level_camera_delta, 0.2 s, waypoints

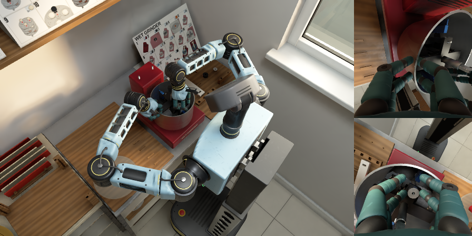R 40 1089 740, 18 98 -6, -28 0 -96, 25, tips 19 -21 131, 19 21 131, -19 21 131, -19 -20 131. L -88 1099 706, 32 89 33, 62 -46 63, 0, tips 19 8 131, 19 -6 130, -19 -7 130, -19 7 130. Base. Camera 1311, 1 85 52, 100 -1 0

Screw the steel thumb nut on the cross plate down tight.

R501501502500483500492t500504500i500495500m500499500r500501500 L500498500501500499500t500481490i500527483m500526484r500469477 B500500500
